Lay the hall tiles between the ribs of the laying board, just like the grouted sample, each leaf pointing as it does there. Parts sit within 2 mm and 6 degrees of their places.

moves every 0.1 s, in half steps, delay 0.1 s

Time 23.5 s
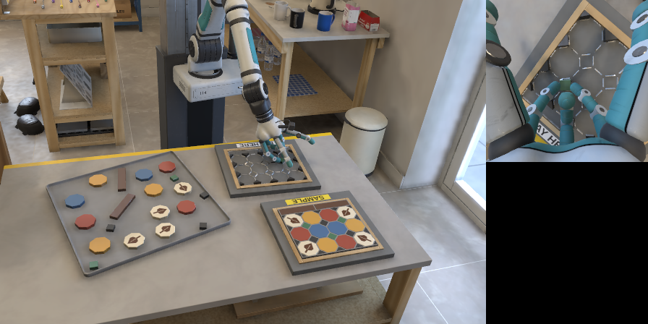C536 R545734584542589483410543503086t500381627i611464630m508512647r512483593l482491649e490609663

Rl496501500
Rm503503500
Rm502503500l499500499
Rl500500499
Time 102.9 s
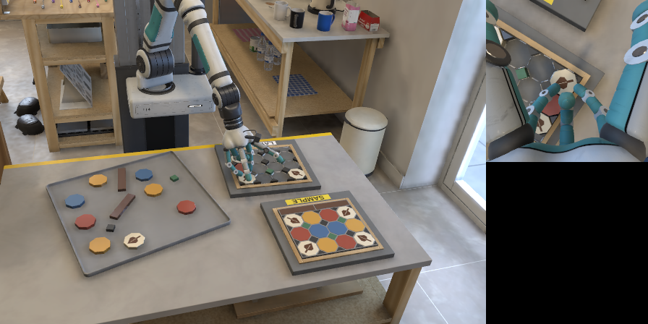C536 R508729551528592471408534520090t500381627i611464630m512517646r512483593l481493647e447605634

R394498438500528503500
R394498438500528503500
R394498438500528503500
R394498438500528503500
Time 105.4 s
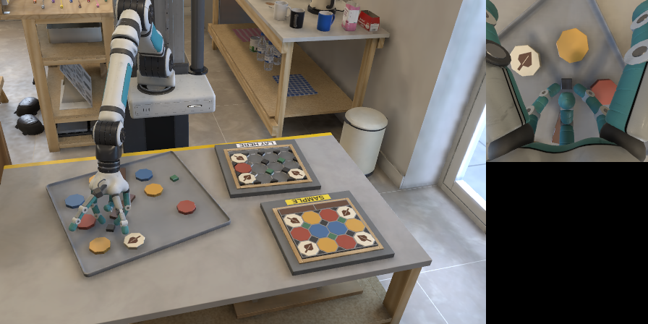C536 R416736496498594466445528579090t500381627i611464630m512517646r512483593l481493647e423621603

R499512502
R499506502
hold
hold
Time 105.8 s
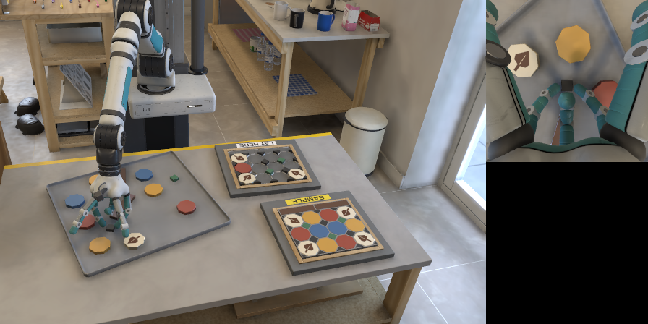C536 R416738496498594466445528579090t500381627i611464630m512517646r512483593l481493647e423622602

hold
hold
R502498501
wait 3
Rm498497500l503501500
hold
Rm498497500l503501500
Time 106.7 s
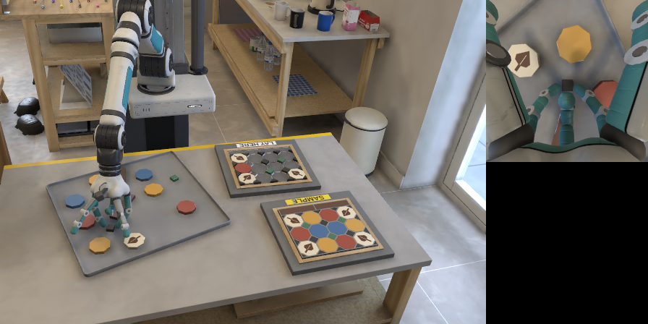C536 R417738496498594466445528579090t500381627i611464630m512516647r512483593l481494647e423622602

Rm498497500l503501500
Rm498497500l503501500
Rm498497500l503501500
Rm498497500l503501500
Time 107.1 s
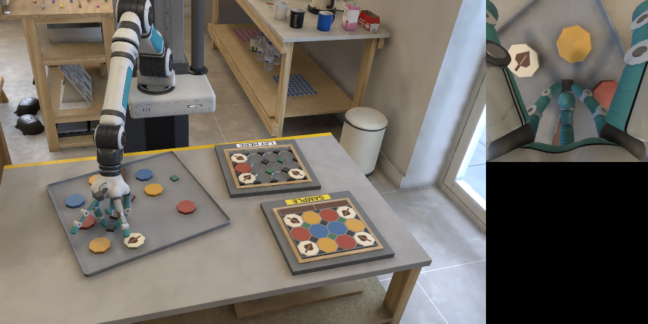C536 R417738496498594466445528579087t500381627i611464630m509513647r512483593l485495647e423622602

Rm498497500l503501500
Rm498497500l504502500
Rl504502499
Rm498497500l504503499
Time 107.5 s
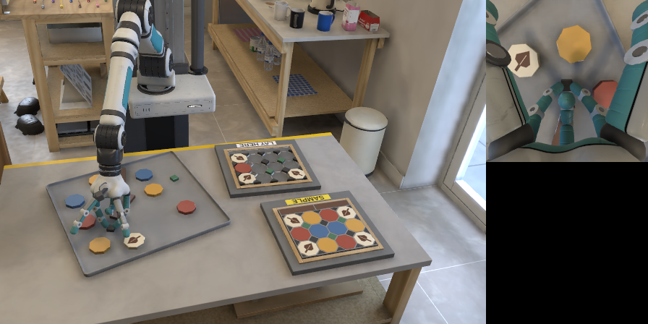C536 R417738496498594466445528579085t500381627i611464630m508511648r512483593l487495648e423622602

Rm497497499l506504497
R499496502m495496498l507504496
R499486502m493495496l507505496
R502472504m492496496
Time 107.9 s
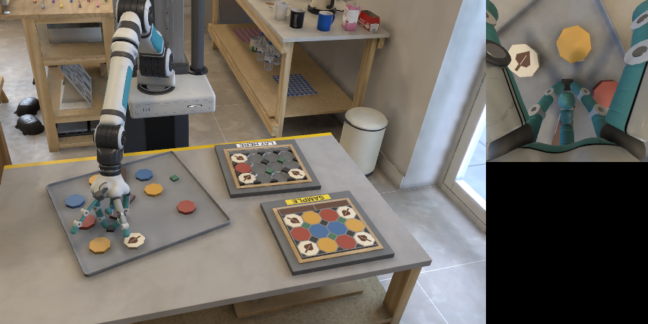C536 R416737496498594466445528579086t500381627i611464630m509511649r512483593l489496648e423622602

R520460516500496500500
R545460531500490500500
R572466548500482500500
R591474563500478500500
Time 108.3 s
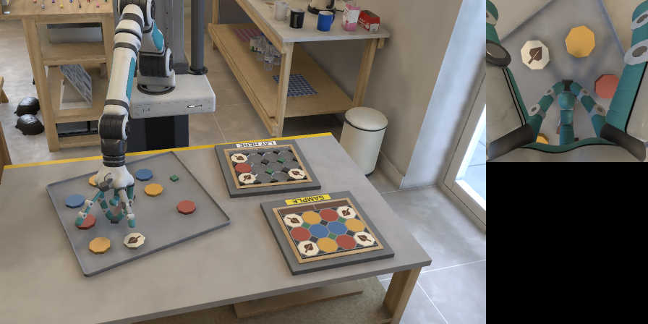C536 R423730500500594465441528576086t500381627i611464630m507512649r512483593l488496648e427615610

R598484569500476500500
R601492569501474498500
R601496569501472498500
R601498569501472498500
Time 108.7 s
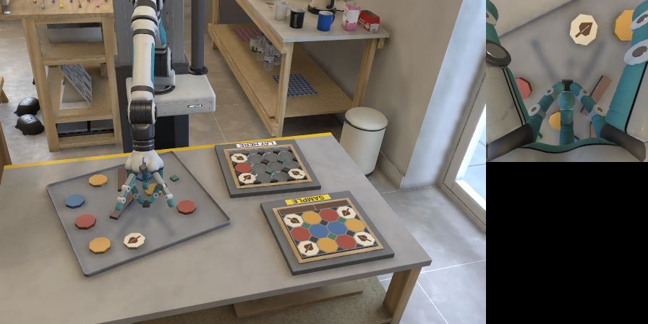C536 R443727513506594466429528565086t500381627i611464630m507512649r512483593l488496648e432610618

R601498569501470498500
R601498569501470498500
R601498569501470498500
R601498569501468498500
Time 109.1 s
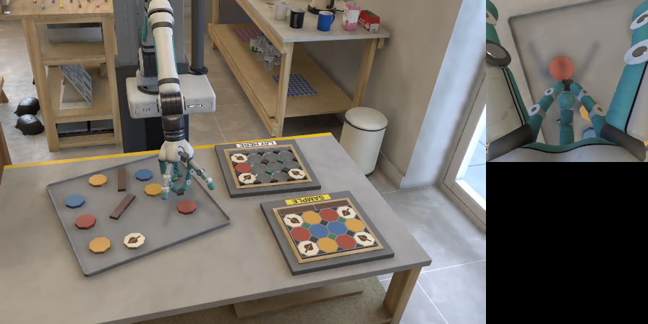C536 R469727530514594469415528545086t500381627i611464630m507512649r512483593l488496648e438605629

R601500569501468498500
R601500569501468498500
R601498569501466498500
R600498567501466498500
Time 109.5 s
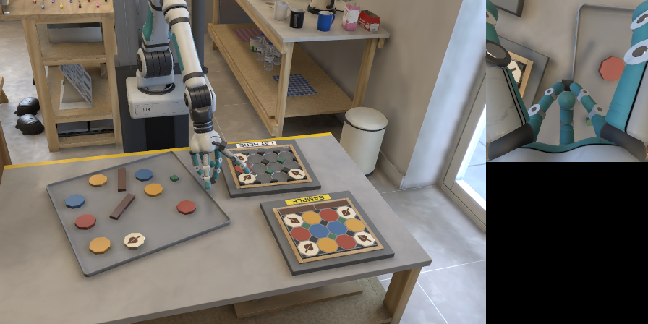C536 R489727544520594472407527526086t500381627i611464630m507512649r512483593l488496648e442604633

R597498565501468498500
R592500561501470498500
R577504551500476497500
R558506539500482497500
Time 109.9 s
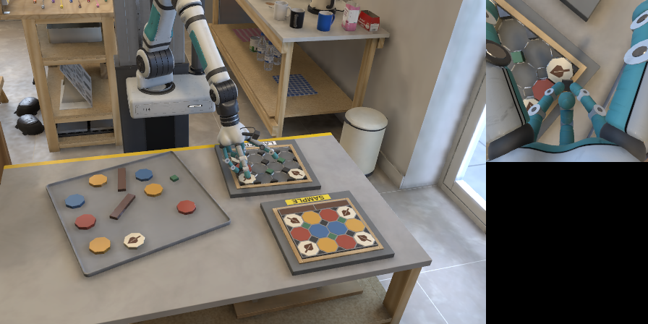C536 R511727559526594478404527502086t500381627i611464630m507512649r512483593l488496648e448604636

R537506527501488498500
R520506516501492498500
R508506506
R500504500
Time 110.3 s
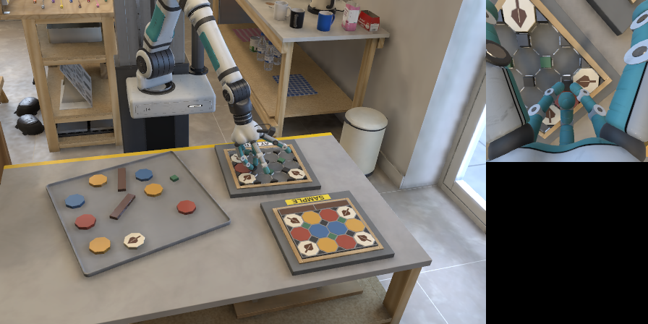C536 R521729565529594481404528493086t500381627i611464630m507512649r512483593l488496648e451605636

R497502500
hold
hold
hold
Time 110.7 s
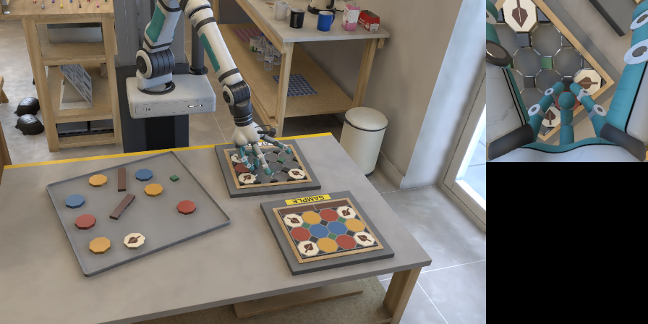C536 R521730565529594482404528492086t500381627i611464630m507512649r512483593l488496648e452605636

hold
hold
R497498500
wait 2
R499502502496492499500
R499506502491486498500
R496508502493490499500
R497508500
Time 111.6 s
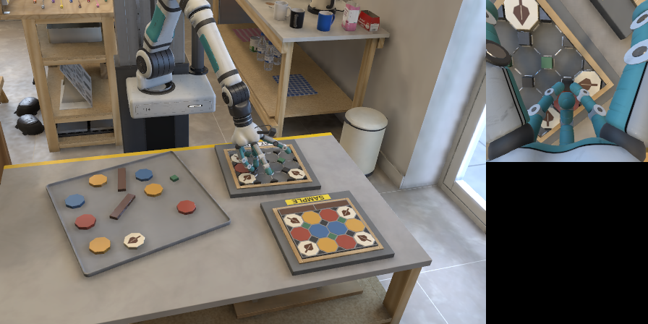C536 R521731565530593480405528486086t500381627i611464630m507512649r512483593l488496648e452605635

R499508502
R499506502
hold
hold
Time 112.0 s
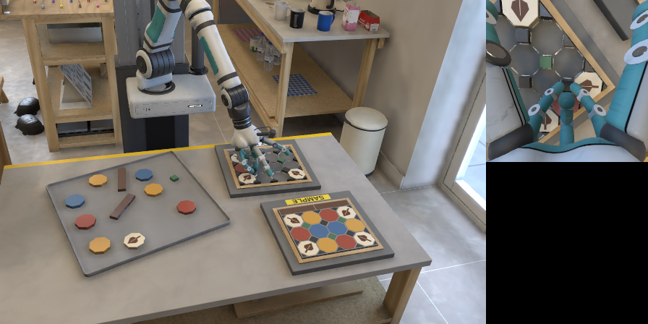C536 R521733565531593479405528485086t500381627i611464630m507512649r512483593l488496648e452606635

hold
Rm502503501l496499501
Rm502503500l496499500
hold
Rm503503500l497499500
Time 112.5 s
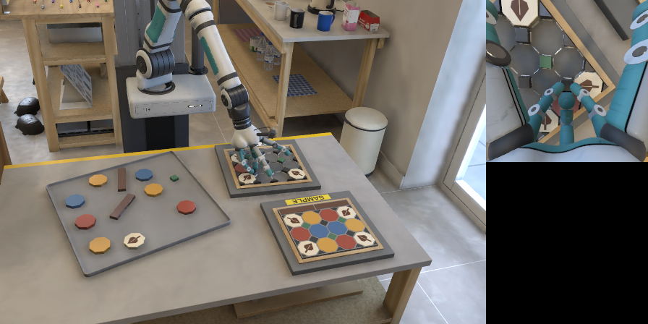C536 R521733565531593479405528485087t500381627i611464630m507513649r512483593l487496649e452606635

Rm503502500l497499500
Rm503502500l497499500
Rm503502500l497499500
Rm503503500l497499500
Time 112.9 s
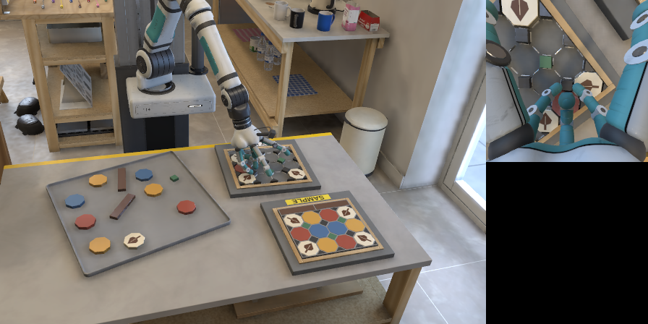C536 R521733565531593479405528485089t500381627i611464630m511516649r512483593l483495648e452606635

Rl497499500
hold
Rm500500499l499499499
Rl500500499
R499496502m499499499l501500499
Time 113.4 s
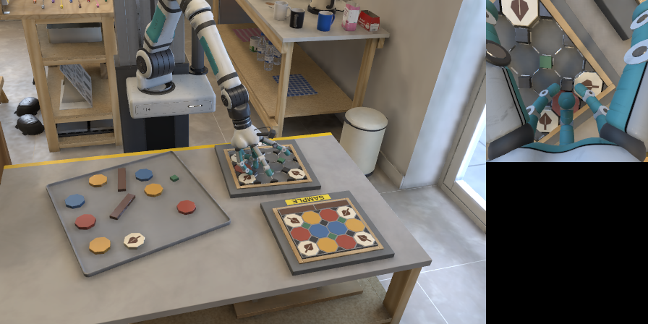C536 R521733565531593479405528485092t500381627i611464630m513518649r512483593l480494648e452606635

R499484502m499498498
R494474501
R474478497500502500500
R447488496503506500500
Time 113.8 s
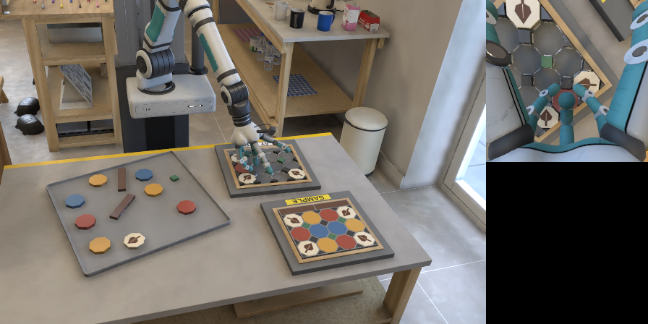C536 R519730565531593479405528485090t500381627i611464630m512516646r512483593l480494647e450605637

R418496493503508500500
R396496488502510501500
R384496488502512501500
R382498490502514501500
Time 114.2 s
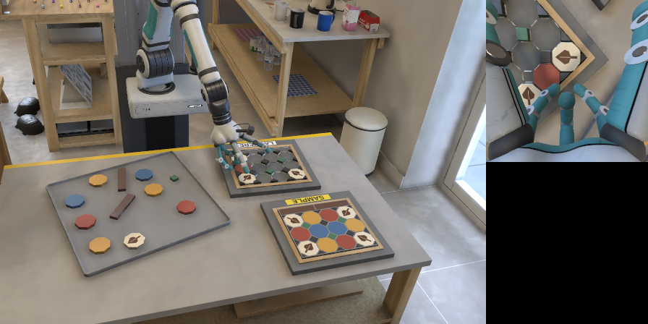C536 R501729563529593479404528492090t500381627i611464630m512516646r512483593l480494647e444602639

R384500488502516501500
R384500488502518501500
R385502490502518501500
R392506490502516501500
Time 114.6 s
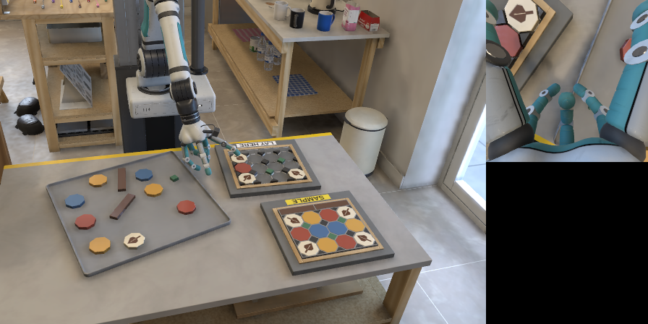C536 R476729560527594477404528504090t500381627i611464630m512516646r512483593l480494647e435600643

R409514491502514501500
R429522492502512501500
R455522495502508501500
R474516497499506502500
